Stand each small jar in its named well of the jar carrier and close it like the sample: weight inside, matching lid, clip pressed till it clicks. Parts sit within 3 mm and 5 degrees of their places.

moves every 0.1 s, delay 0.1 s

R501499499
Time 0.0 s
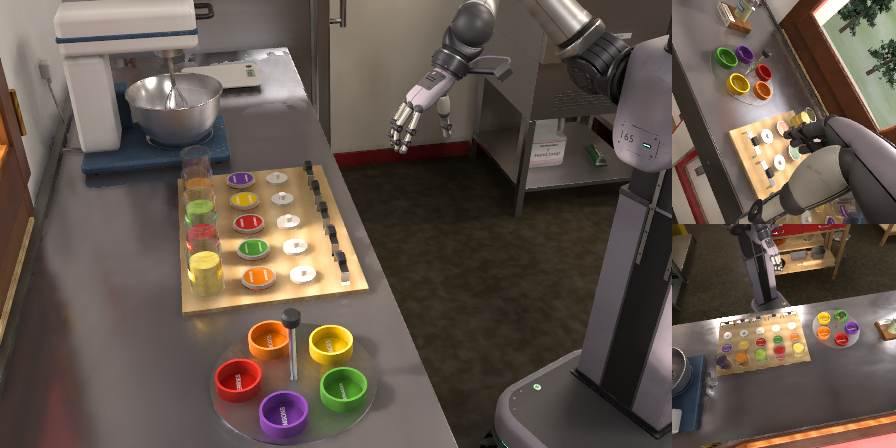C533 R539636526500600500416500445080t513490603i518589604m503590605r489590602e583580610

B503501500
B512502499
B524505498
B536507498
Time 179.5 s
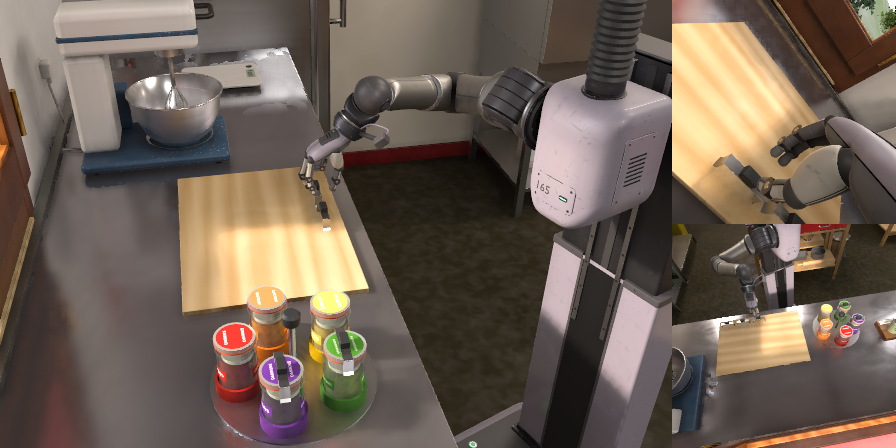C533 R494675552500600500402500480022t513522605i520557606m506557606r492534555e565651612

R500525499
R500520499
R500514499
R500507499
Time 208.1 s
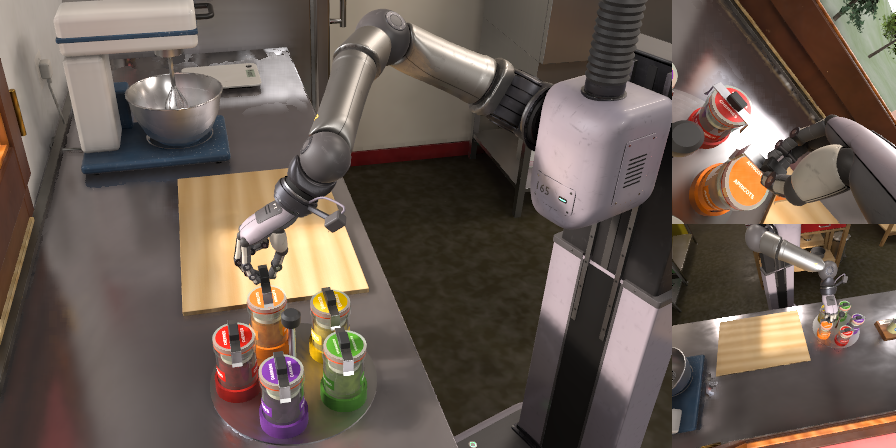C533 R475660463500600500402500480009t513528604i520550605m505550605r492536547e520596539

hold
hold
R502502500t500511497
R502506500
R502513500
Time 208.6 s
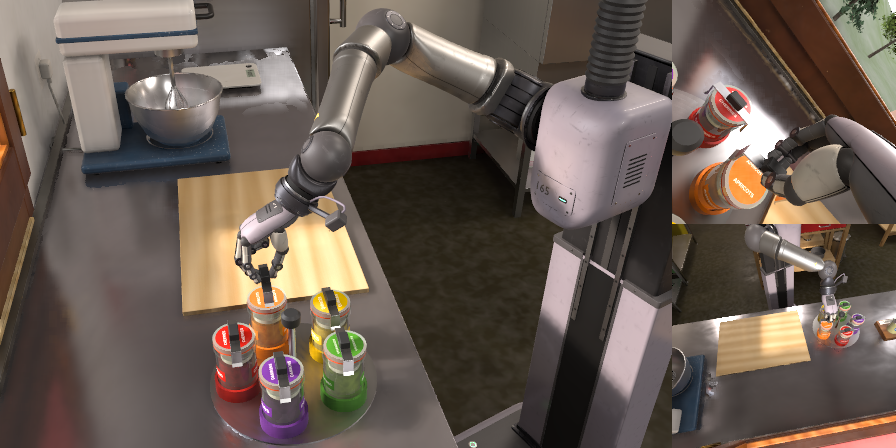C533 R475660464500600500402500480009t512528604i520550605m505550605r492536547e520596539

R502519499
R502520499
R502517500t501509497i499495498m500496498
R502511500t500503499i500498499m500499499
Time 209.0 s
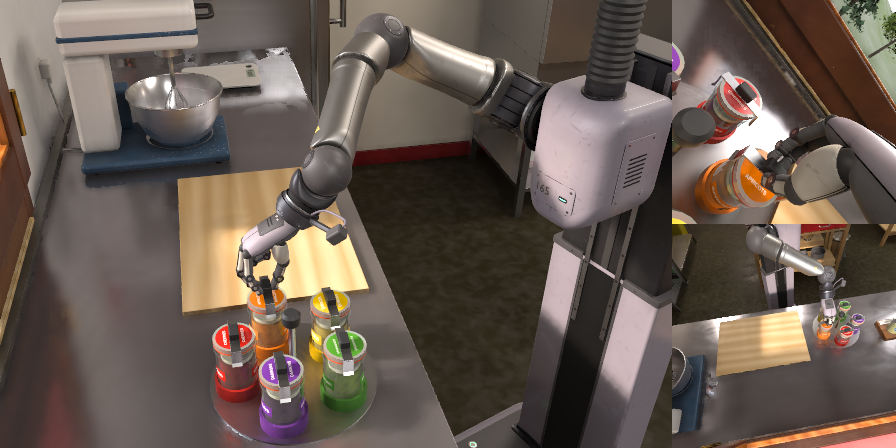C533 R475666464500600500402500480009t512528604i520550605m505550605r492536547e519597538

Rt500499500i500501500m500501500
Rt500498500i500502500m500502500
Rt500497500i500503500m500503500
Rt500498500
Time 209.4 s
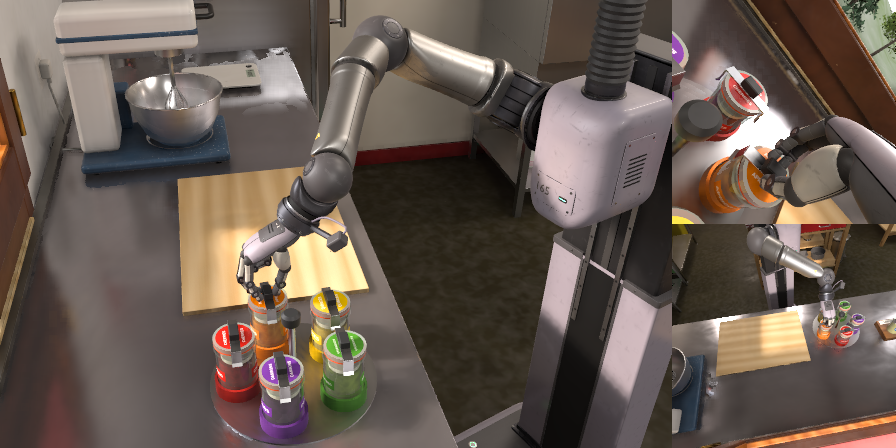C533 R475668464500600500402500480013t512526605i520551605m505552605r492536547e519598537

R501498500i500502500r500499501
R501490500r500499504
R502483500t501500500r500499505
R508484500r500500506e502494506
